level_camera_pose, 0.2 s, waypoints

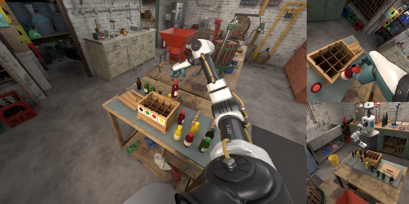R 148 366 597, 0 100 1, -94 0 35, 8, tips 15 32 124, 16 65 125, 6 45 63, -10 42 56, -22 41 51. Base. Head -35 40. Camera 664, 1 67 74, 100 -1 0
R537592399500600501406500535008t500500500i500500500m500500500r500500500l500500500 B500500500 E500500

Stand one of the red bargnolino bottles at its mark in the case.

R527591395500600500406500534000t502517494i503483495r500502499l500501500
